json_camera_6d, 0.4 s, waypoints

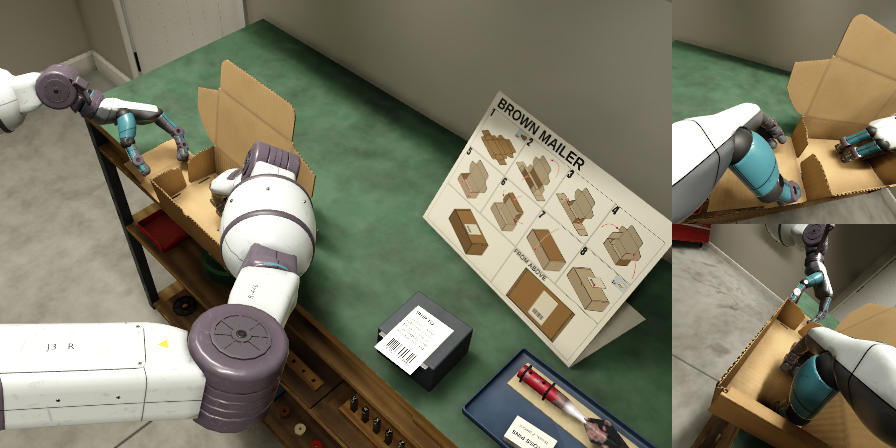R -194 -1 1373, 5 64 77, -68 -54 50, 57, tips 21 18 154, 30 96 155, 6 96 155. L -374 -139 1457, 46 88 6, -70 41 -59, 74, tips 22 -12 154, 30 -106 155, 6 -108 154. Base. Camera 1866, -1 -68 -73
{"right": {"position": [-0.194, -0.001, 1.373], "rotation": [-0.730, 0.550, -0.405, -0.681, -0.539, 0.496], "gripper": 0.057, "thumb": [0.021, 0.018, 0.154], "index": [0.030, 0.096, 0.155], "middle": [0.006, 0.096, 0.155]}, "left": {"position": [-0.374, -0.139, 1.457], "rotation": [0.544, -0.227, -0.808, -0.700, 0.408, -0.586], "gripper": 0.074, "thumb": [0.022, -0.012, 0.154], "index": [0.030, -0.106, 0.155], "middle": [0.006, -0.108, 0.154]}, "base": [0.000, 0.000, 0.000]}

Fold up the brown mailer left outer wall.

{"right": {"position": [-0.194, 0.007, 1.380], "rotation": [-0.730, 0.550, -0.405, -0.680, -0.526, 0.511], "gripper": 0.062, "thumb": [0.022, 0.018, 0.154], "index": [0.030, 0.105, 0.156], "middle": [0.006, 0.096, 0.155]}, "left": {"position": [-0.472, -0.148, 1.460], "rotation": [0.587, -0.462, -0.665, -0.515, 0.421, -0.747], "gripper": 0.081, "thumb": [0.021, -0.008, 0.154], "index": [0.030, -0.109, 0.155], "middle": [0.006, -0.109, 0.154]}, "base": [0.000, 0.000, 0.000]}
